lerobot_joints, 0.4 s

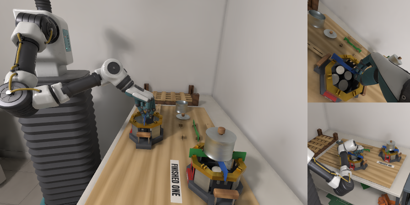R joints -5 45 120 24 -70 35, 441 -393 121, 10 -1 -100, 97 -21 10, 0, tips 15 40 124, 23 54 125, 6 52 125, -11 43 56, -22 42 51. Torso joints 423. Base. Camera 353 -969 391, 19 92 -35, 98 -20 1
{"j1.pos": -5.3, "j2.pos": 45.0, "j3.pos": 120.3, "j4.pos": 23.6, "j5.pos": -69.8, "j6.pos": 34.9, "grip.pos": 0, "thumb_x.pos": 14.8, "thumb_y.pos": 39.6, "thumb_z.pos": 124.4, "index_x.pos": 23.3, "index_y.pos": 53.7, "index_z.pos": 125.1, "middle_x.pos": 6.1, "middle_y.pos": 51.9, "middle_z.pos": 125.5, "ring_x.pos": -10.6, "ring_y.pos": 43.0, "ring_z.pos": 55.6, "little_x.pos": -22.2, "little_y.pos": 42.1, "little_z.pos": 51.1, "t1.pos": 423.4, "forward.pos": 0.0, "left.pos": 0.0, "turn_left.pos": 0.0}

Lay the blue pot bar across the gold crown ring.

{"j1.pos": -5.4, "j2.pos": 45.3, "j3.pos": 119.9, "j4.pos": 24.6, "j5.pos": -69.2, "j6.pos": 34.4, "grip.pos": 1, "thumb_x.pos": 14.9, "thumb_y.pos": 54.5, "thumb_z.pos": 119.1, "index_x.pos": 22.4, "index_y.pos": 47.7, "index_z.pos": 122.8, "middle_x.pos": 5.4, "middle_y.pos": 43.7, "middle_z.pos": 121.4, "ring_x.pos": -10.3, "ring_y.pos": 42.8, "ring_z.pos": 55.6, "little_x.pos": -21.4, "little_y.pos": 41.2, "little_z.pos": 52.0, "t1.pos": 423.4, "forward.pos": 0.0, "left.pos": -0.1, "turn_left.pos": 0.0}
